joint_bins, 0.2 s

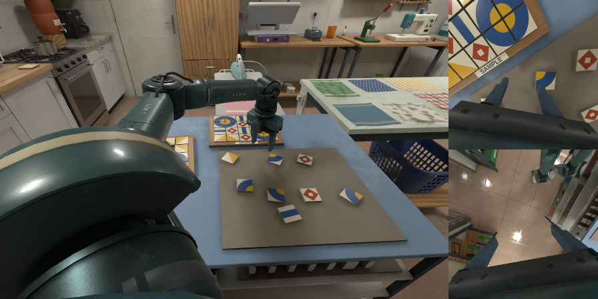R joints 13 116 13 116 -55 101 -150, 300 -375 1241, 0 0 -100, 0 100 0, 110. L joints 82 61 -89 69 -94 78 20, 530 477 974, 8 3 -100, 21 -98 -1, 60. Torso joints 466. Base. Head 55 38. Camera 79 71 1407, 45 65 -61, 82 -57 0

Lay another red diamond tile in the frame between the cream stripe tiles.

128 128 128 128 128 128 128 255 130 102 128 110 123 130 155 140 128 128 128 128 128 128
